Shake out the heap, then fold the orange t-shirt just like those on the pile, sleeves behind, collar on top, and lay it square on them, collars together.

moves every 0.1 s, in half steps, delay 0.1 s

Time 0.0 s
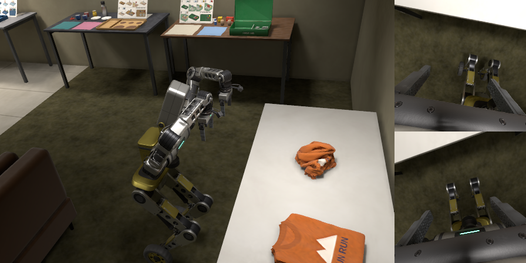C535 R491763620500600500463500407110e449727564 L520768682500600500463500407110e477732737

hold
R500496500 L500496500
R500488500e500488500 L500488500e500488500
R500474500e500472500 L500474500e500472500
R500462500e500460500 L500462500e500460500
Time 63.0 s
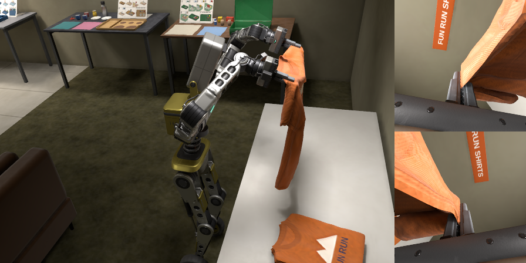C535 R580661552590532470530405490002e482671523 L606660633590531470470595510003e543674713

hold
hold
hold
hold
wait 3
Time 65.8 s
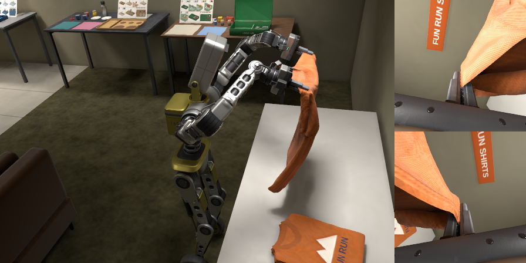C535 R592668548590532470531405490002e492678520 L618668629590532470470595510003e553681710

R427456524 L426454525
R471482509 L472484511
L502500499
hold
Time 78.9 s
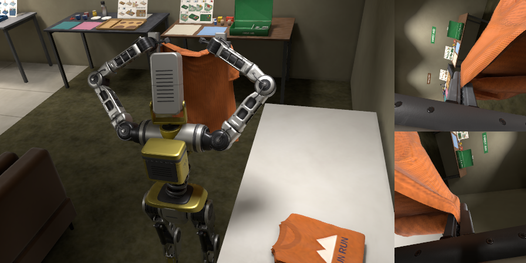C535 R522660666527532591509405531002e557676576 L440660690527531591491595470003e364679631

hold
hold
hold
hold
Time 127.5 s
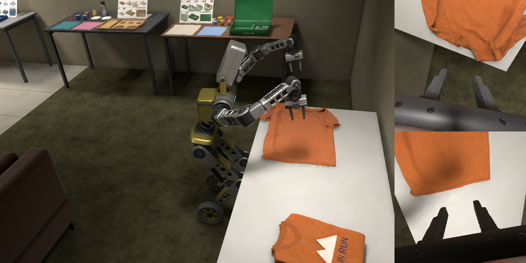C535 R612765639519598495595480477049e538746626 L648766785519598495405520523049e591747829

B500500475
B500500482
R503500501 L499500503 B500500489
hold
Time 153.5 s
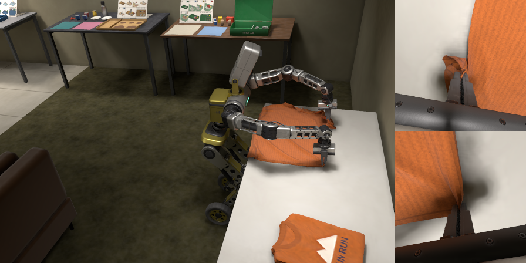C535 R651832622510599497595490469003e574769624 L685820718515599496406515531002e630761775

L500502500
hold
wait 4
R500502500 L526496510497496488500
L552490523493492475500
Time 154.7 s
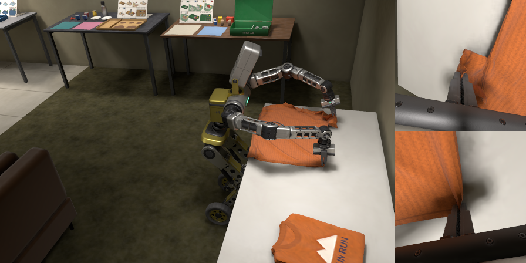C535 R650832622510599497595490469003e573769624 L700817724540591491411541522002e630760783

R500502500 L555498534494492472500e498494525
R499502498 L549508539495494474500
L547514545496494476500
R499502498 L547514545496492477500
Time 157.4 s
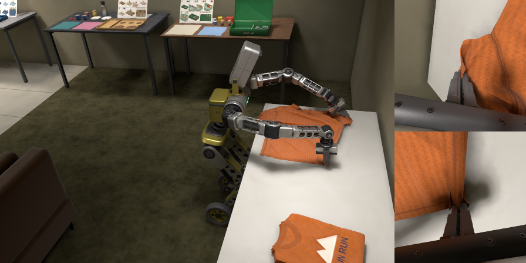C535 R655834625510599497595490469003e578771628 L724830734568570478434572521008e633774790

hold
hold
hold
hold
L498494501
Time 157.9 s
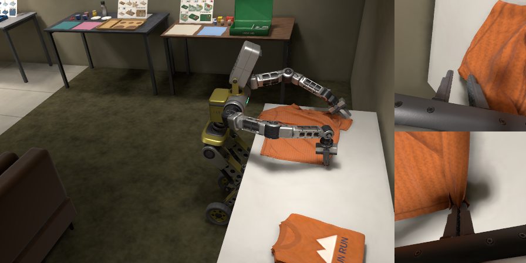C535 R655834625510599497595490469003e578771628 L724830734568570478434572522027e633774790

L487462510501500508500
L479428521505500515500
L472410526506500519500e489446520
L469414527506500519500e489448518
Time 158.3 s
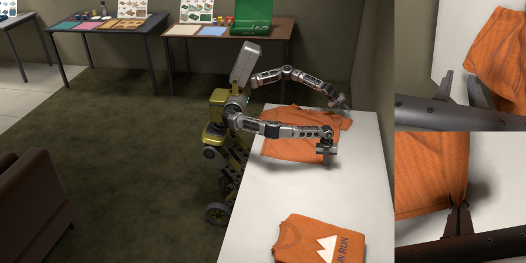C535 R655834625510599497595490469003e578771628 L720817737562576480427565524027e631766794

L457426541507500521500e484452532
R500500500 L445440558505500522500
L440446567505500522500
L440448567507500521500
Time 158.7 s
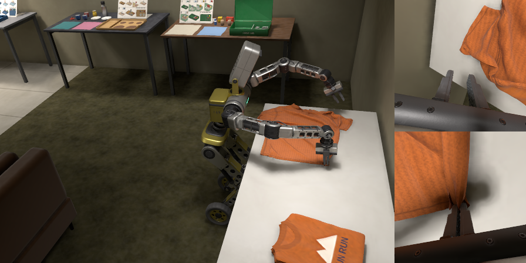C535 R655834625510599497595490469003e578771628 L709803749549585484419552526027e627757804

L440448567508500523500
L438448567508500523500
L438448567507500521500e472472539
L438448567507500521500
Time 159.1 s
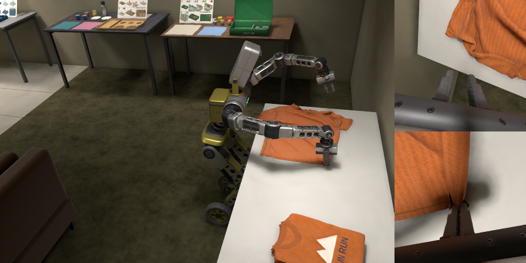C535 R655834625510599497595490469003e578771628 L696791763535593489412537529027e621752814

L440446567508500523500
L440446567508500523500
L438446567508498523500
L443450563507498521500e478480519
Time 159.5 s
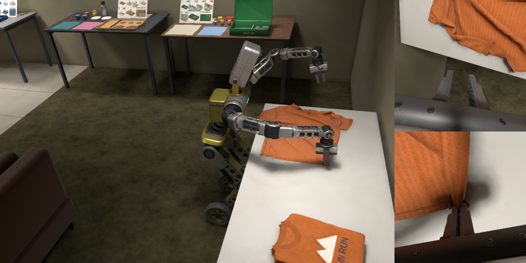C535 R655834625510599497595490469003e578771628 L683780777520598494407521531027e615748820

L465470540504498514500
hold
L499502503501500502500
hold
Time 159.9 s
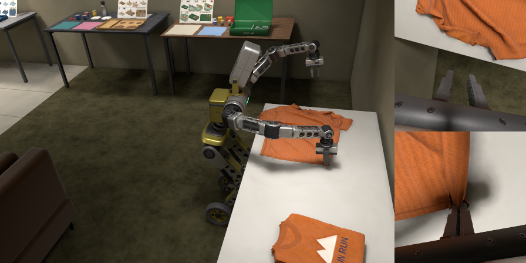C535 R655834625510599497595490469003e578771628 L678776782514599495406515531027e613746822

L502502499500498500519
L505516491498484501500
L506530484498470501500
L505536482499462503500
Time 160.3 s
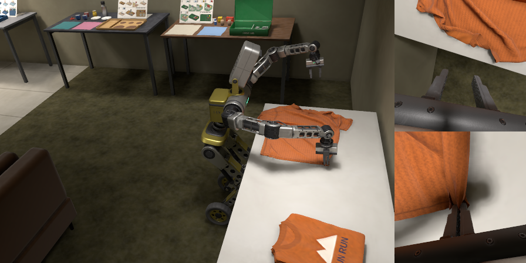C535 R655834625510599497595490469003e578771628 L679779781514599496403514520046e614747821

L504534480497462503500
L504536480497462503500
L506536480497462503500e507502490
L506536480497462503500e508500488
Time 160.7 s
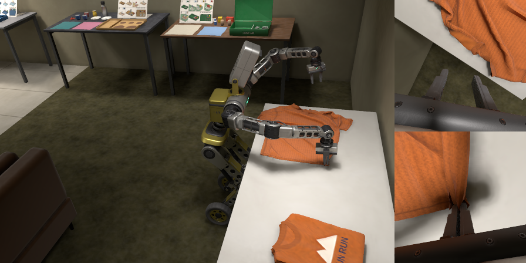C535 R655834625510599497595490469003e578771628 L680787776512599498401512491046e616748819

L504534480496464502500e508504490
L504534480496464502500e508508490
L504534480497462503500e509506487
L506536480497462503500e509508487
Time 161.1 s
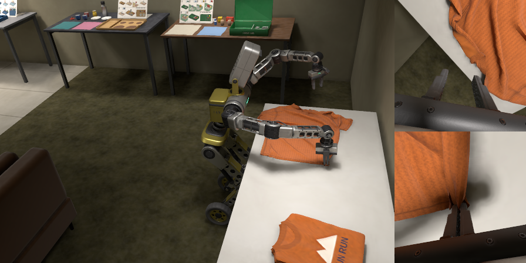C535 R655834625510599497595490469003e578771628 L681794772511599499407510463046e618749816

L507536481496462502500e509508487
L504536480496462502500e509508487
L504534480497464503500e510508484
L504534480497464503500e512508483
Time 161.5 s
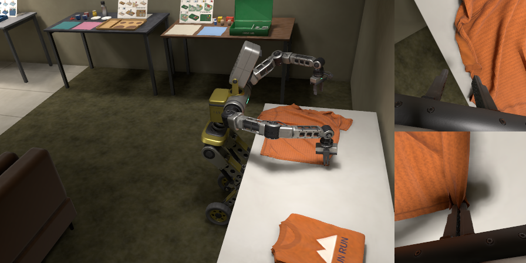C535 R655834625510599497595490469003e578771628 L682802768509600500421507439046e621751813

L504536480497462503500e512508483
L506534480496462502500e510508484
L506536480496462502500e510512484
L504536480497464503500e510512482
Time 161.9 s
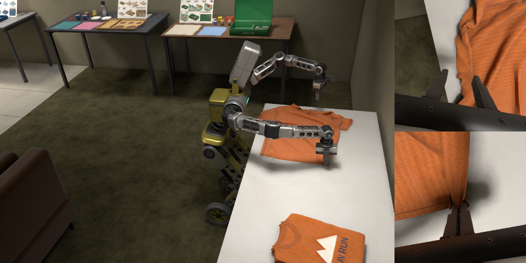C535 R655834625510599497595490469003e578771628 L683810763507600500442504419046e623753809

L504536480495464504500e511512482
L506534480496462502500e510510482
L505532482496464502500
L501520488498478501500
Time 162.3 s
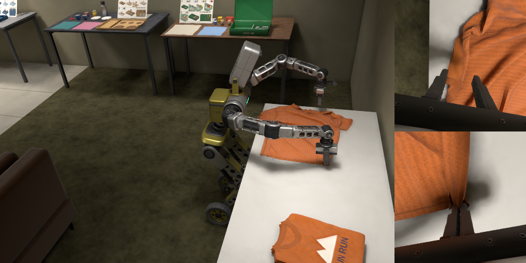C535 R655834625510599497595490469003e578771628 L684817759505600499466500406046e626756805

hold
L500500500500500500500
hold
L502506499
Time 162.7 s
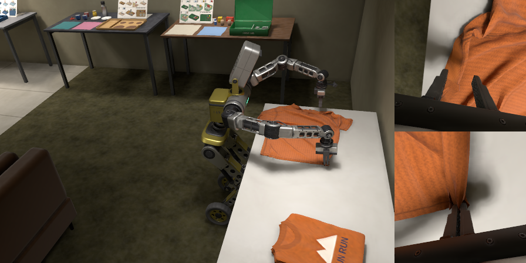C535 R655834625510599497595490469003e578771628 L684818759505600498469500405046e626756805

L506538493
L509570487
L508568490
L504548494
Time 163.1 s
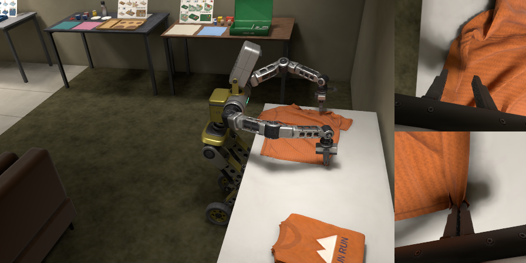C535 R655834625510599497595490469003e578771628 L686829757504600499469500405046e628761803

L499536498e506510493
L498534501
L500522500
hold
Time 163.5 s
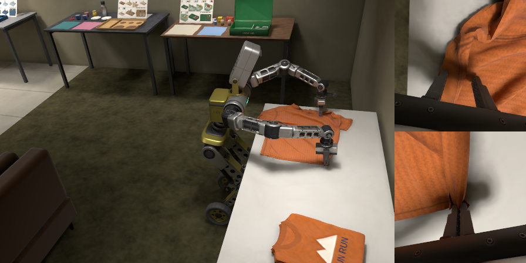C535 R655834625510599497595490469003e578771628 L686836757505600499469500405046e629764802

hold
hold
hold
L500500500500500500460
L500500500500500500460
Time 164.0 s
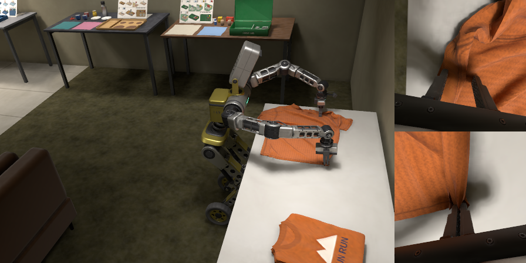C535 R655834625510599497595490469003e578771628 L686836757505600498469500405032e629764802

L500500500500500500468
hold
hold
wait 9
L501480508508500499500
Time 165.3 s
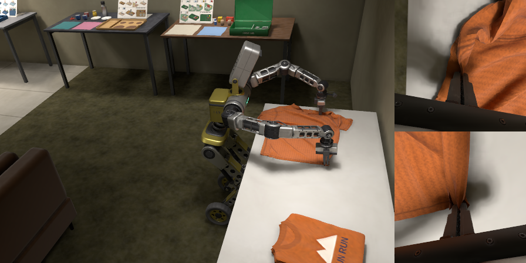C535 R655834625510599497595490469003e578771628 L686836757505600498469500405002e629764802

L506458517515500495500e497488499
L506448519519500494500
L505456522519500494500
L508476523523500492500
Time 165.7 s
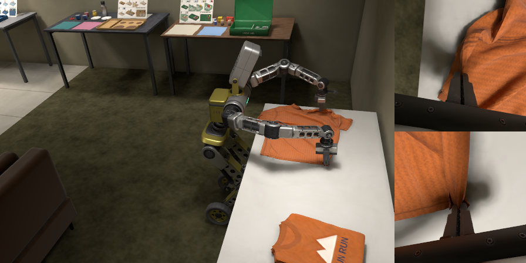C535 R655834625510599497595490469003e578771628 L687828760508599509469511405002e628760801

L510500526525500493500
L511512528525500493500e505508487
L509512529526500490500e507514490
L508512527526500490500e507516490
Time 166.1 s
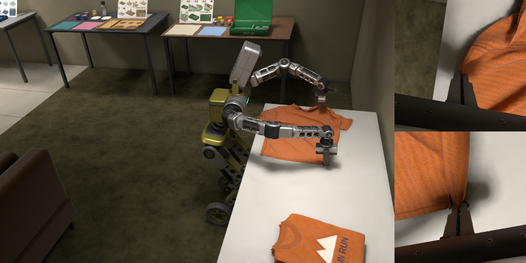C535 R655834625510599497595490469003e578771628 L689828766514595527470530409002e629761799

L509510525524500494500e505516491
L505506515515500495500
hold
hold
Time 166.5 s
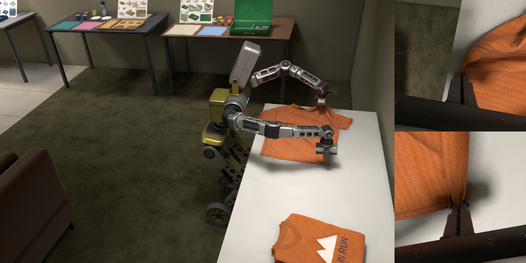C535 R655834625510599497595490469003e578771628 L690829770518590540472544415002e630763797

hold
L501500502
hold
R507500497498500496500 L502502505504500498500
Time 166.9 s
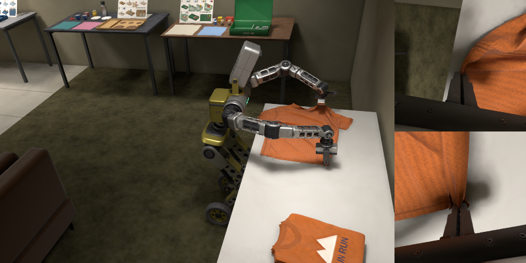C535 R655834625510599497595490469003e578771628 L690829770518590540472544414002e630763797

R519498494496500491500 L503506512514500496500
R525498493497500488500 L506508517519500494500
R527498492496500486500 L506508519519500494500e505516491
R521500493 L504506514514500496500e506520495
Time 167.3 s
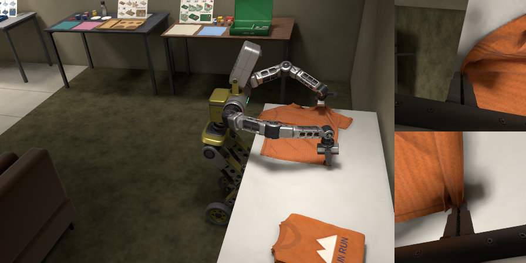C535 R659834623517598495594482470003e578772628 L691831773522584550474554420002e630764795

R509500496498500496500
L501500502502500499500
R500500500499500498500
hold
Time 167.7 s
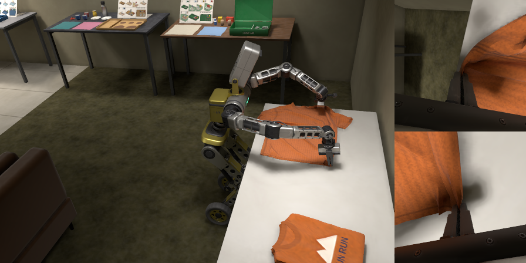C535 R661834623519598494593480470003e578772628 L691831774522583552474556421002e631766795

hold
R506498493 L503500512
R510500489 L507500521
R507502492 L506500517
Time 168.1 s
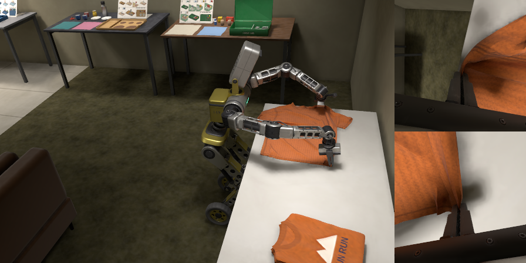C535 R662834622519598494593480470003e580772629 L692831776522583552474556421002e631766797

R503500497
L501498502
hold
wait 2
R501500488 L501500506
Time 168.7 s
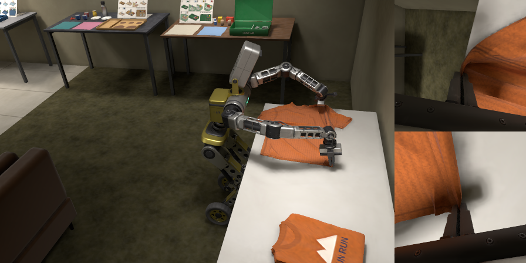C535 R662834622519598494593480470003e580773630 L692831777522583552474556421002e631766797

R502500479 L502500510
R502500484 L504500509
L502500504
hold
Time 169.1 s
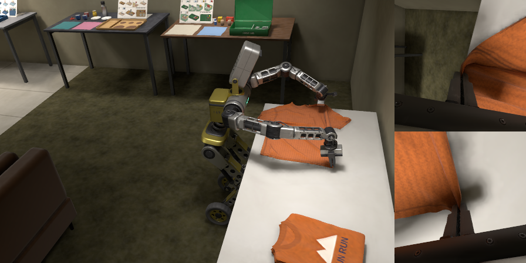C535 R663834619519598494593480470003e580773630 L693831779522583552474556421002e630766798

hold
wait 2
L500502500488500503500
R500500496 L501502497476500504500
L500502496469500505500
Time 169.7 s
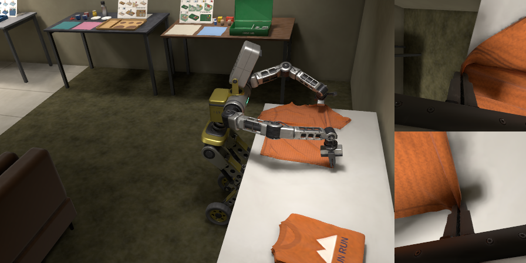C535 R662834619519598494593480470003e580773630 L693831778521586547473551418002e630766801

R498500496 L498500495468500506500
L498500495468502508500
R500500496 L499500494468502508500
L499500494468500506500
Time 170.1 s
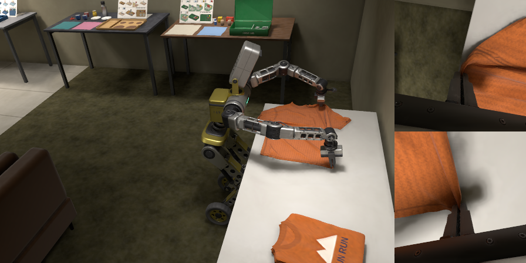C535 R662834618519598494593480470003e580774630 L692831777517595525471529409002e628767809

R501500497 L499500494468500506500
R498500496 L499500494468502506500e489506529
R498500496 L499500494468502506500
R500500496 L499500494468500506500
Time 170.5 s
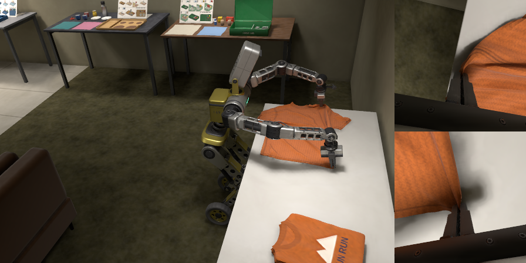C535 R662834617519598494593480470003e580774630 L692831776513599502469505405002e626769816

R500500496 L499504492468498506500
L498504495469498505500
R498500496 L498504495470500507500
R500500496 L497504493468500508500
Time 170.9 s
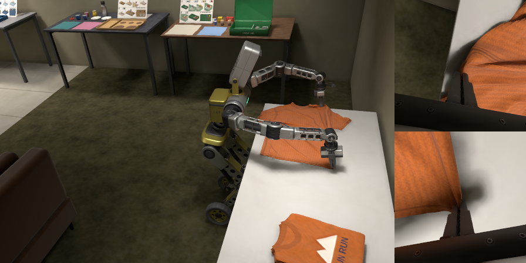C535 R662834617519598494593480470003e580774630 L692832774508597479470482406002e624774820

R500500496 L499506492468498506500
L499504494468498506500
R498498496 L500502496468498506500
R500500496 L498502495469498505500
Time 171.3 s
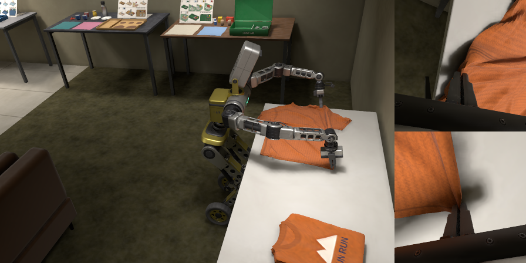C535 R662834616519598494593480470003e580774630 L691833773504590456472458413002e622779823

R500500496 L498502495471498504500
L501500497482500504500
L502500499492500501500
hold
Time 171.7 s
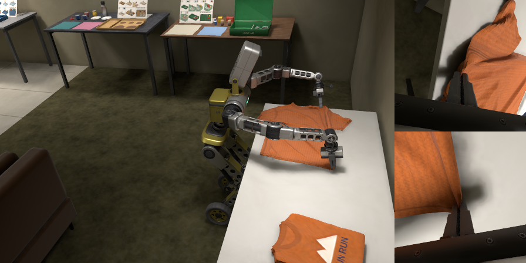C535 R662834616519598494593480470003e580774630 L691833772502581441474444421002e622782824

L498500501
hold
hold
L500500500500500500522
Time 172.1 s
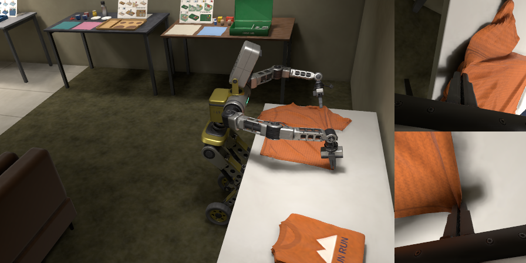C535 R662834616519598494593480470003e580774630 L691833772502581441474443422002e621782825

hold
hold
hold
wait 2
L503484507504500500500
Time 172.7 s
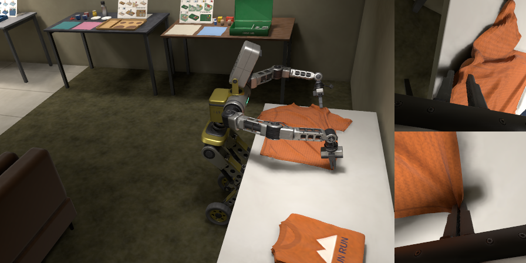C535 R662834615519598494593480470003e580774630 L691833772502581441474443422024e621782825

Re500500500 L507458521512500497500e500468500
L510436531517500494500
L509430535519500494500
L508440527518506492500
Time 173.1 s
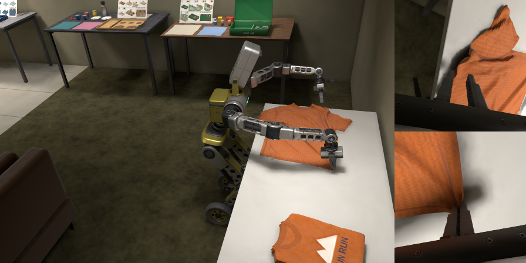C535 R662834615519598494593480470003e580774630 L693821778505587450473453416024e621775825

L503458512515520489500
L500472500512530488500
L498476496510530489500
L497474497510530489500
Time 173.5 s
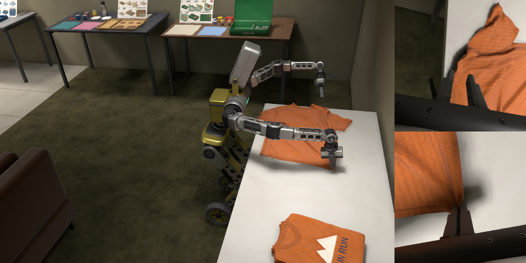C535 R662834615519598494593480470003e580774630 L693814779504591458454465419024e622771822

L497474497512532488500
L497474497512532488500
L498474496510530489500
L498474496510530489500e503478488
